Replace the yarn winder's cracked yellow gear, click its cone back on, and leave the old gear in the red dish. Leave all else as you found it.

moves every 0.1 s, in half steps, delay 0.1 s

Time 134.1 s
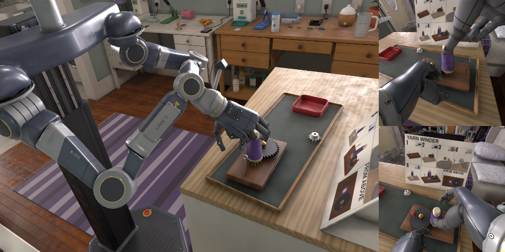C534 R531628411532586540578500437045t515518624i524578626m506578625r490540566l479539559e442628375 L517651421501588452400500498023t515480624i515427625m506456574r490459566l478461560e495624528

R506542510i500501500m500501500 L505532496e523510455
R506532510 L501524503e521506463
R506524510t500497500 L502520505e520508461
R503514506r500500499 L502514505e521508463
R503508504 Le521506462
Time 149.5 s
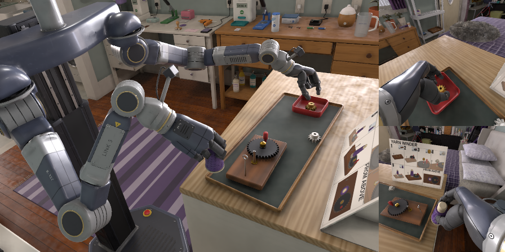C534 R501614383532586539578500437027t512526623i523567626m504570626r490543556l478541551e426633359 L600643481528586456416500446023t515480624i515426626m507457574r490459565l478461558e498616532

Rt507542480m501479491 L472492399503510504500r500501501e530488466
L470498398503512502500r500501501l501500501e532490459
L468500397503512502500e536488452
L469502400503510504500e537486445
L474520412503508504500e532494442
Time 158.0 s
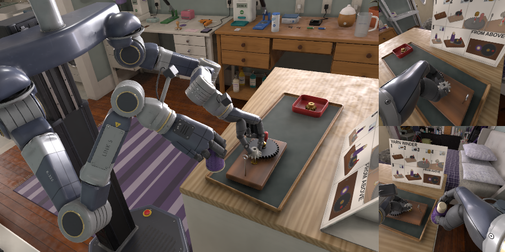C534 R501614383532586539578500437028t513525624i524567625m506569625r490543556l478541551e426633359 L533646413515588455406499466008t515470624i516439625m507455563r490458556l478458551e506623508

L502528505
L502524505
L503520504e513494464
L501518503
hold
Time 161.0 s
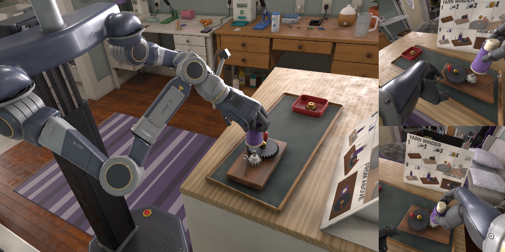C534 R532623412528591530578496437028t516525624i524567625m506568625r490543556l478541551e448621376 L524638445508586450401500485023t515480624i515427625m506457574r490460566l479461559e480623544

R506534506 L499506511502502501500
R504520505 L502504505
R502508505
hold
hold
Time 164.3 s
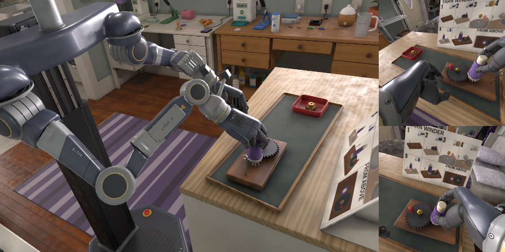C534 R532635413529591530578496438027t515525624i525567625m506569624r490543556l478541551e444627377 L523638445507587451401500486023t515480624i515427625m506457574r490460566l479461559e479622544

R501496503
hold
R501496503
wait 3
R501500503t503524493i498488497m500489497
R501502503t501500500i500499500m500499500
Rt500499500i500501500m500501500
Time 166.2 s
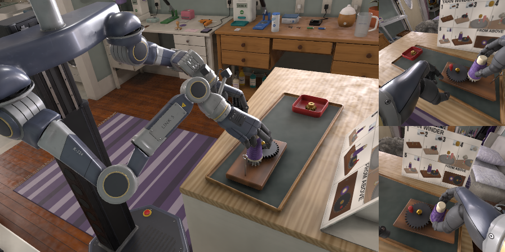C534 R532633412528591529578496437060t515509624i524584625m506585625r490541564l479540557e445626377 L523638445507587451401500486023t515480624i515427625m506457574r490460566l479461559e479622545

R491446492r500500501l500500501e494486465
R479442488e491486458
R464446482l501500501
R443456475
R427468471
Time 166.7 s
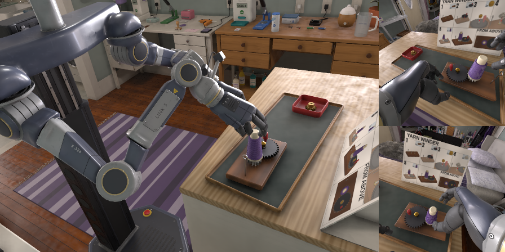C534 R525618408528591529578496437060t515509624i524584625m506585625r490540566l479539559e446621372 L523638445507587451401500486023t515480624i515427625m506457574r490460566l479461559e479623545

R424476471
R431482475
R448486482
R466492490
R484498496
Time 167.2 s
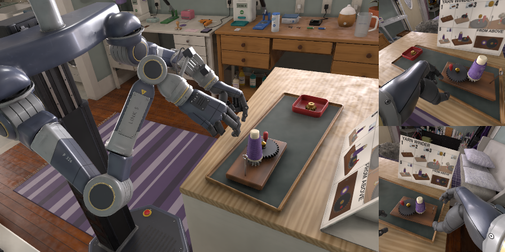C534 R508612401529591529578496437060t515509624i524584625m506585625r490540566l479539560e441624366 L523638445507587451401500486023t515480624i515427625m506457574r490460566l479461559e479623545

hold
hold
hold
hold
hold
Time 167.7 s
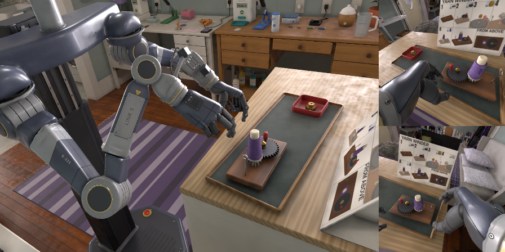C534 R506612400528591529578496437060t515509624i524584625m506585625r490540566l479539560e440624366 L523638445507587451401500486023t515480624i515427625m506457574r490460566l479461559e479623545

hold
hold
hold
hold
hold
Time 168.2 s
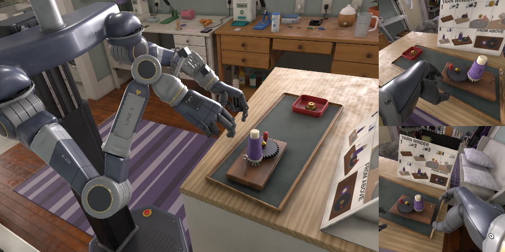C534 R506612400528591529578496437060t515509624i524584625m506585625r490540566l479539560e440624366 L523638445507587451401500486023t515480624i515427625m506457574r490460566l479461559e479623545

done
